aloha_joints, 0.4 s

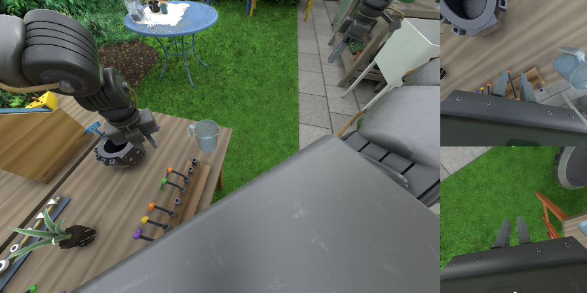R joints -15 130 -18 77 -53 49 -118, 395 -704 263, 12 7 -99, -54 84 0, 16. L joints 116 5 -106 111 -68 18 11, 441 30 162, 1 -2 -100, -8 -100 2, 24. Torso joints 670. Base. Camera 110 -36 552, 46 -28 -84, -51 -86 0
[2.021, 0.093, -1.844, 1.931, -1.183, 0.322, 0.194, 0.22, -0.258, 2.265, -0.314, 1.340, -0.927, 0.862, -2.061, 0.15, 0.670, 0.000, 0.000, 0.000]

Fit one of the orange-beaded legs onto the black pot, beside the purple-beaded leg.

[2.016, 0.030, -1.745, 2.064, -1.198, 0.307, 0.731, 0.22, -0.257, 2.264, -0.315, 1.340, -0.927, 0.861, -2.061, 0.15, 0.670, 0.000, 0.000, 0.000]
